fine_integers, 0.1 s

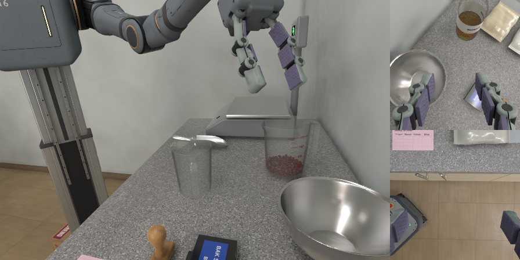R 634 -227 230, 23 27 -94, 70 -71 -4, 106. L 781 322 304, 57 -14 -81, -14 -99 7, 52. Camera 995 91 346, -84 42 -34, 47 88 -9
63362,-22715,23030,-27171,-11048,-4728,10595,78100,32240,30442,28800,-1713,9209,5153

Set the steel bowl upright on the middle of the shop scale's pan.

63385,-22728,23015,-27170,-11048,-4745,10597,78072,33241,30610,29100,-4323,10104,5155
